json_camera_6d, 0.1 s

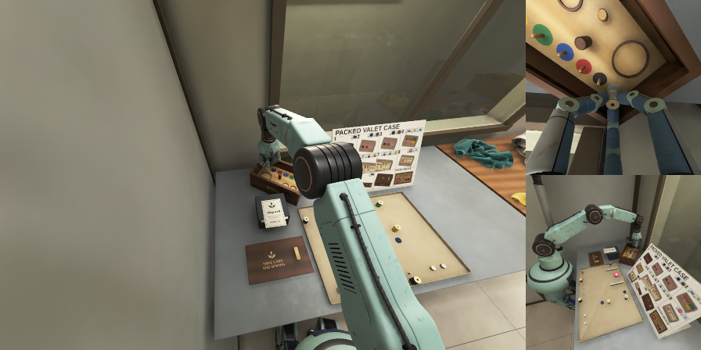R 24 -61 823, 0 57 82, -96 -23 16, 14, tips 0 -16 146, 13 7 146, -13 7 146. Base. Camera 665, 0 -66 -75
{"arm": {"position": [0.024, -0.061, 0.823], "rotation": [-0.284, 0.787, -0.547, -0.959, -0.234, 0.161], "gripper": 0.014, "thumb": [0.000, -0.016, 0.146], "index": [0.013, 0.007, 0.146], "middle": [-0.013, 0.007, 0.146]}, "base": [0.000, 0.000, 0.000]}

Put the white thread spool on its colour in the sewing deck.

{"arm": {"position": [0.024, -0.061, 0.824], "rotation": [-0.284, 0.787, -0.547, -0.959, -0.234, 0.161], "gripper": 0.000, "thumb": [0.000, -0.012, 0.144], "index": [0.008, 0.004, 0.143], "middle": [-0.008, 0.004, 0.143]}, "base": [0.000, 0.000, 0.000]}
